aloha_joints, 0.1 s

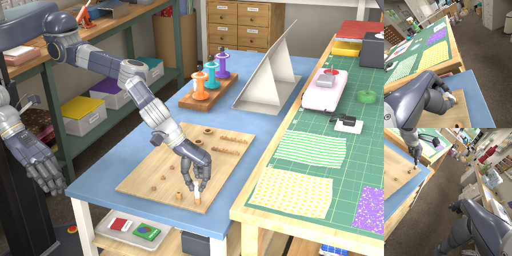R joints 43 49 -34 118 35 -115 18, 457 -259 172, 0 0 -100, 100 0 0, 96, tips 15 -12 123, 21 106 124, 4 106 125, -13 107 122, -28 104 102. L joints -3 79 -75 34 42 -63 69, 733 16 65, 7 -16 -99, -93 -37 0, 2, tips 15 -34 124, 16 -58 126, 7 -43 70, -10 -40 62, -21 -40 56. Torso joints 528. Base. Camera 1282 -827 808, -48 73 -48, 85 53 -5
[-0.053, 1.381, -1.318, 0.601, 0.739, -1.103, 1.202, 0.02, 0.015, -0.034, 0.124, 0.016, -0.058, 0.126, 0.007, -0.043, 0.070, -0.010, -0.040, 0.062, -0.021, -0.040, 0.056, 0.754, 0.849, -0.599, 2.066, 0.606, -2.012, 0.312, 1.00, 0.015, -0.012, 0.123, 0.021, 0.106, 0.124, 0.004, 0.106, 0.125, -0.013, 0.107, 0.122, -0.028, 0.104, 0.102, 0.528, 0.000, 0.000, 0.000]

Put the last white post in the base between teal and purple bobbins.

[-0.046, 1.392, -1.311, 0.616, 0.741, -1.121, 1.199, 0.00, 0.016, -0.044, 0.121, 0.018, -0.046, 0.122, 0.007, -0.043, 0.067, -0.010, -0.040, 0.059, -0.021, -0.041, 0.054, 0.754, 0.848, -0.599, 2.066, 0.606, -2.012, 0.312, 1.00, 0.015, -0.012, 0.123, 0.021, 0.106, 0.124, 0.004, 0.106, 0.125, -0.013, 0.107, 0.122, -0.028, 0.104, 0.102, 0.528, 0.000, 0.000, 0.000]
